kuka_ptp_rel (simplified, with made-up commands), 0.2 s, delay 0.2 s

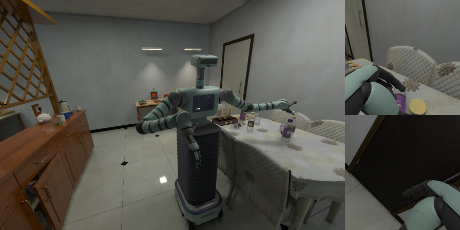R joints 33 60 -21 121 78 -103 79, 467 -275 278, -1 0 -100, 100 0 -1, 81, tips 13 -10 103, 18 89 104, 3 90 105. L joints -2 57 53 56 16 -72 130, 159 925 252, 41 59 -70, 82 -57 0, 29, tips 13 -11 104, 13 -68 105, 6 -37 62. Torso joints 320. Base. Camera 932 -512 675, -91 27 -31, 30 95 -4

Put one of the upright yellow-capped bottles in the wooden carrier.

R: PTP_REL {A1 -0.05, A2 0.08, A3 0.06, A4 0.11, A5 0.05, A6 0.00, A7 0.04}
L: PTP_REL {A1 2.01, A2 1.22, A3 -1.96, A4 -5.05, A5 -1.63, A6 3.75, A7 -0.04}
L: GRIP(29.1)
